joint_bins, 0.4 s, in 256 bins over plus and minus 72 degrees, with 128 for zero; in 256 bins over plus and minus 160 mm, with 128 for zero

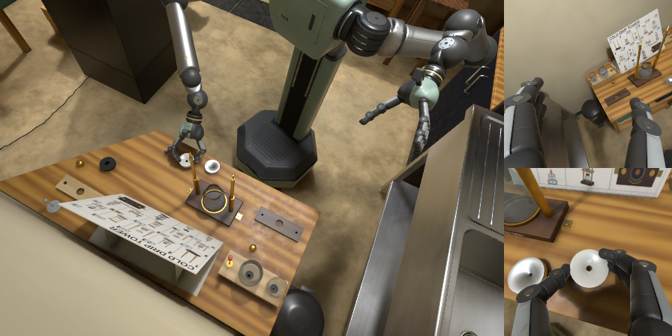R joints 84 24 -118 89 -17 -27 -163, 676 1 31, 61 38 -69, 56 -83 3, 52, tips 0 -34 144, 23 25 145, 0 36 147, -23 91 138. L joints 93 129 -44 142 -64 10 -172, 369 497 470, 87 11 -48, -10 -91 -39, 126, tips 0 76 145, 23 -74 147, 0 -74 147, -23 -74 147. Torso joints 691. Base. Camera 949 507 1039, -38 -27 -89, -71 70 9

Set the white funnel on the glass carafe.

134 120 139 134 105 117 148 75 128 128 128 128 128 128 128 130 129 128 125 130 128 128 128 128 128 128 128 255 128 128 128 128 128 128 128 128 128 128 128 128 128 128 128 128
